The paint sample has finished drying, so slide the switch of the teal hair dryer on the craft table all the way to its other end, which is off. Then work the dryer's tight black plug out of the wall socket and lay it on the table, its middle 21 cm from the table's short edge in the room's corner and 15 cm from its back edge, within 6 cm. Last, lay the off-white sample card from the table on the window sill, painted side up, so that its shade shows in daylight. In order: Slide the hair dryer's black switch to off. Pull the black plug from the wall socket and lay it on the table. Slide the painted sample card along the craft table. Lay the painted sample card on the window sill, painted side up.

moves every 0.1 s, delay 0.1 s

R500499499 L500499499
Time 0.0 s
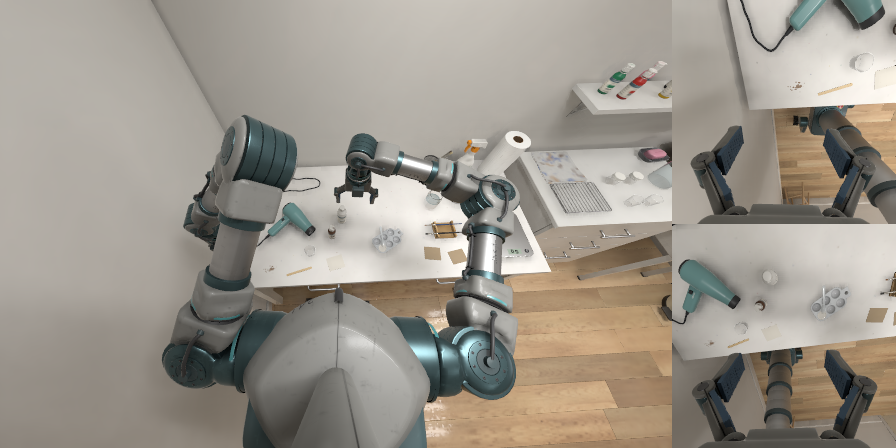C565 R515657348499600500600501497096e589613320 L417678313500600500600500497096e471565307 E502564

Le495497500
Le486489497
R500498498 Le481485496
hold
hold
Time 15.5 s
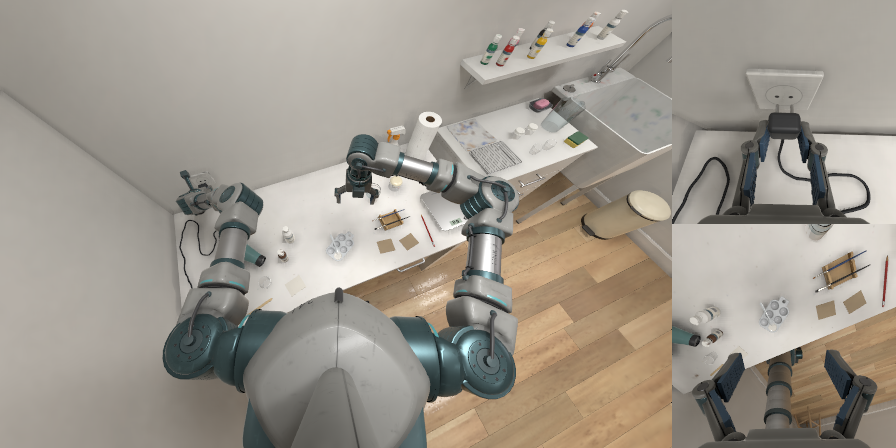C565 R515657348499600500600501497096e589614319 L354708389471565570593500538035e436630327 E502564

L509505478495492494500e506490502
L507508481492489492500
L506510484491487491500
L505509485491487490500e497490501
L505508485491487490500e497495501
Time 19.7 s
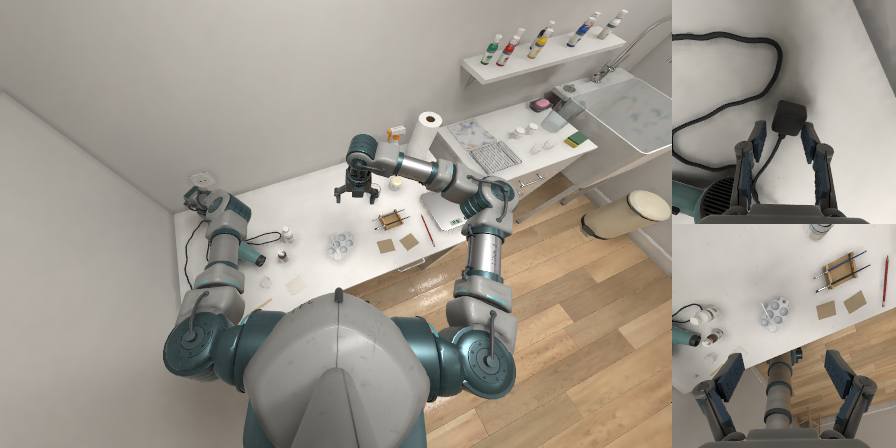C565 R515657348499600500600501497096e589614320 L363735366492600503531500595060e425639323 E502564

L501494499
L501489499
L501480498
L501468498
L501458498
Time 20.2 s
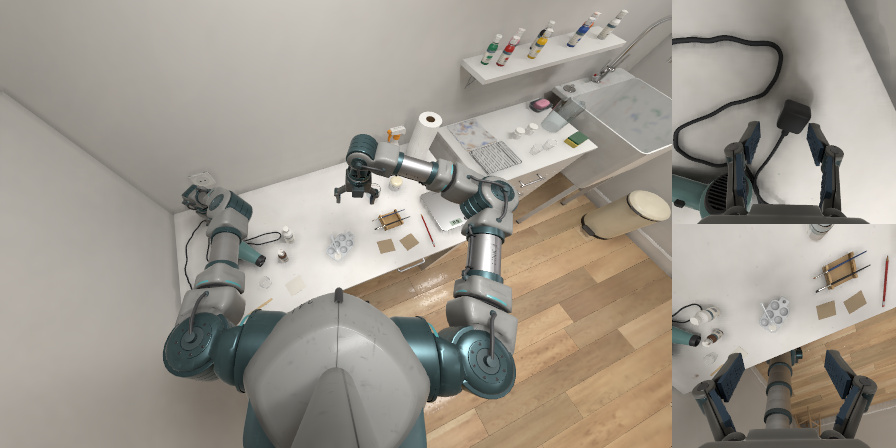C565 R515657348499600500600501497096e590614319 L363729366491600504531499595060e428633326 E502564

L502452498e509469507
L501451498e505468506
L501454498
L501462498
L501473499
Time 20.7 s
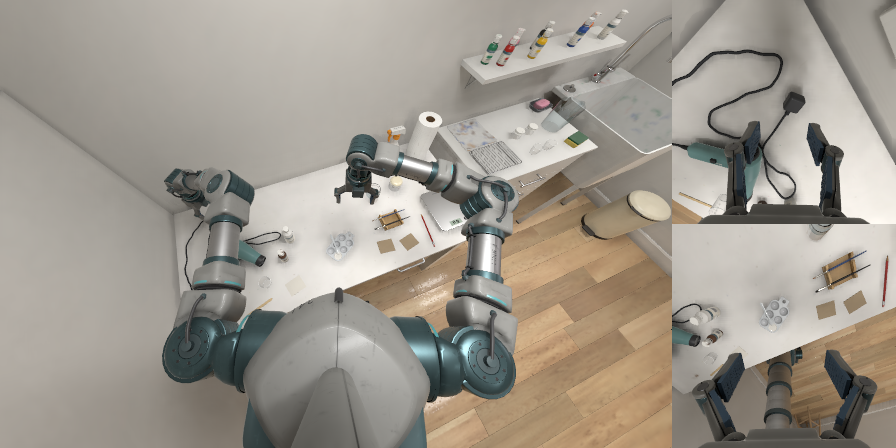C565 R515657348499600500600501497096e589614320 L363705366491600504531499595060e434617329 E502564

L501484499
hold
hold
hold
hold
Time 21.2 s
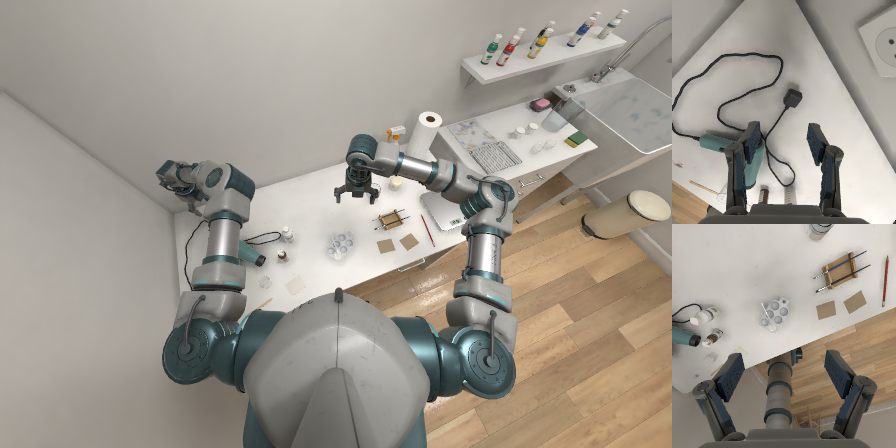C565 R515657348499600500600501497096e589614320 L363700366491600503531500595060e434615329 E502564

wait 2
B498495500
B494486500
L503496498500500500500 B488475500
B484465500
B480456501
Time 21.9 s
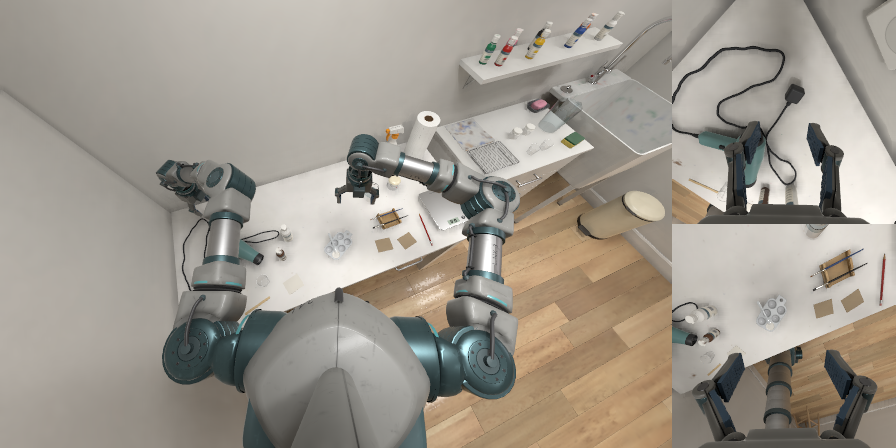C565 R518657347500600499600500497096e598614317 L366701365492600503531500595060e443614327 E502564

B477450501
B475445500
B473443500
B472443501
B473444501
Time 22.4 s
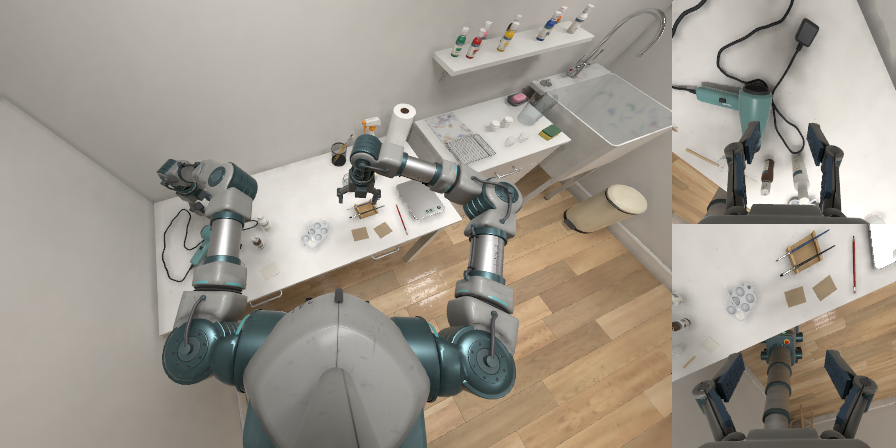C565 R517657348499600500600501497096e594614317 L364699366491600503531500595060e439614327 E502564

B475447500
B478452500
B481459500
B484467500
B489476500
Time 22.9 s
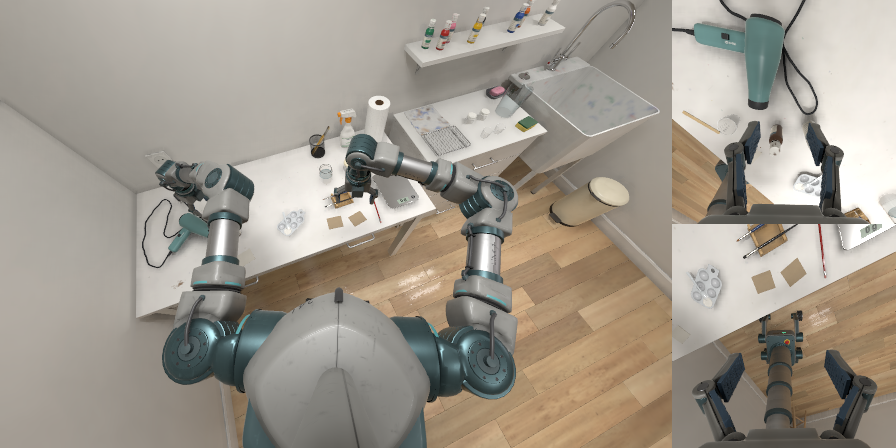C565 R514657348499600500600501497096e588614319 L362699366491600503531500595060e433615328 E502564

B494486500
hold
hold
hold
hold
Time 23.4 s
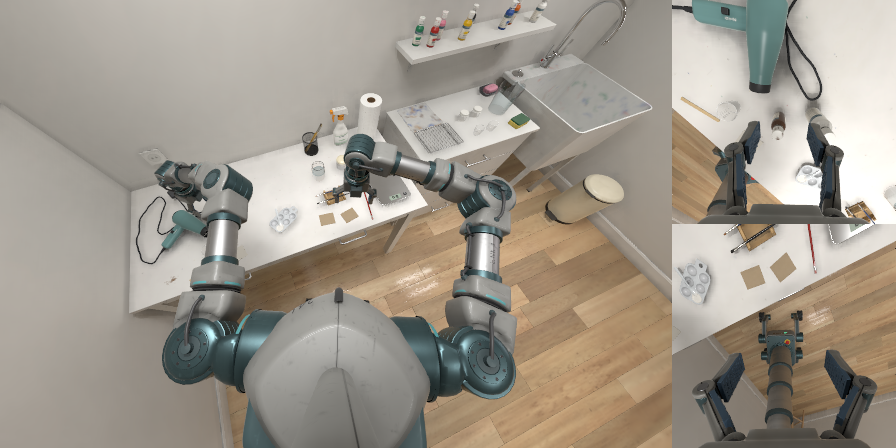C565 R513657348499600500600501497096e586614320 L361700366492600503531500595060e431616328 E502564

L503496498
hold
hold
hold
hold
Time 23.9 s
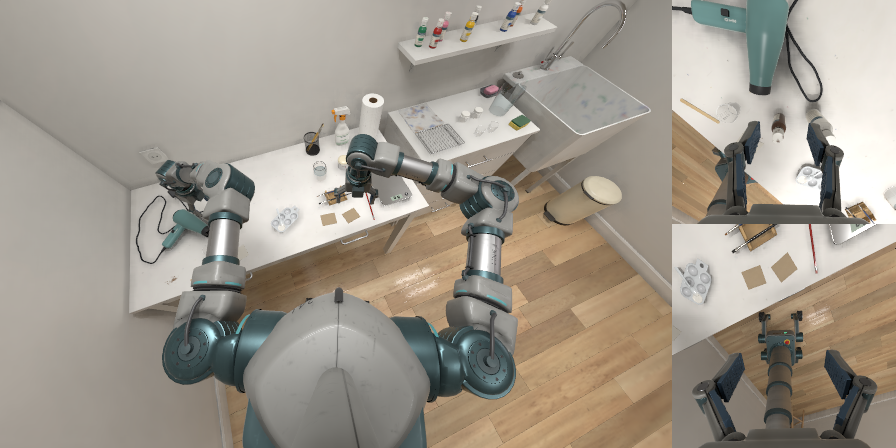C565 R515657348499600500600501497096e589614320 L363700366492600503531500595060e434615329 E502564

hold
L506499490500504499497
L513499481499509499492
L519498474499513499500
L523498468499516498495
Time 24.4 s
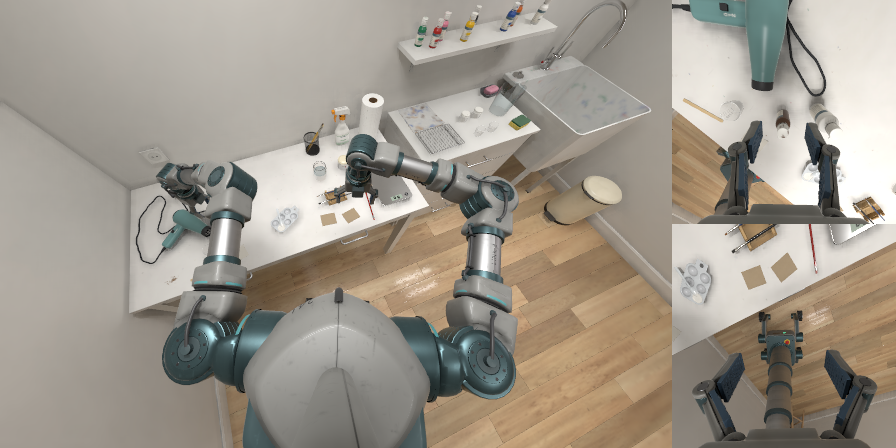C565 R515657348500600500600500497096e589614319 L367700361493600503540500592052e440612329 E502564

L525499465498517498500e519485499
L525499465498518498495
L525499465498518498500
L524502465497517498495
L524509465497517498500
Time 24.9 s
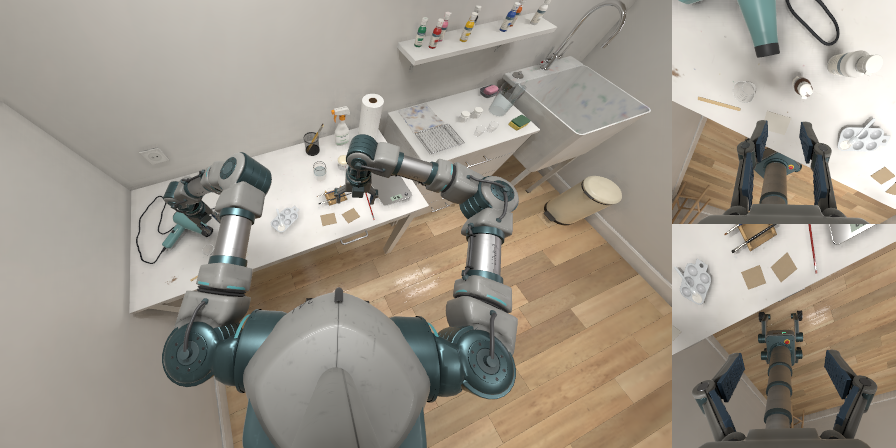C565 R515657348499600500600501497096e589614320 L379701342497600503567500574039e450604328 E502564

L523518468498516497500
L516528477499511498500
L508535488499506499500e495523503
L503535495499503499500e493525502
L501531498e494524501
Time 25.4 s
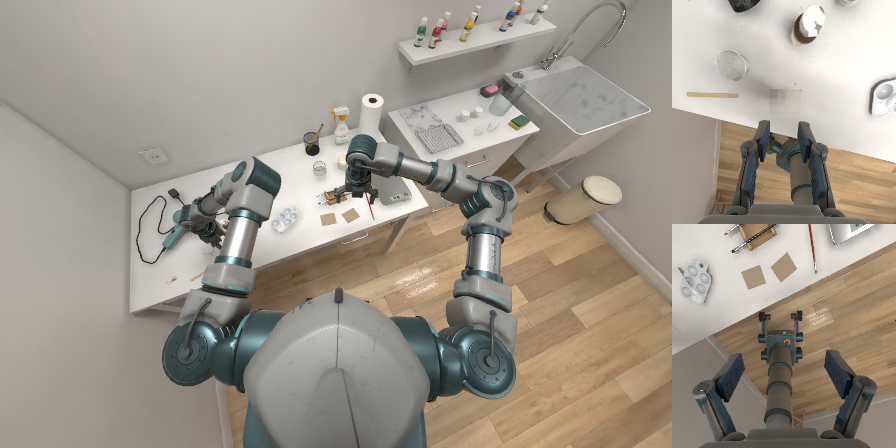C565 R515658348499600500600501497096e589614320 L387716331500600500581500558036e450613329 E502564

L501525498e493519501
L501517499
L501508499
hold
hold
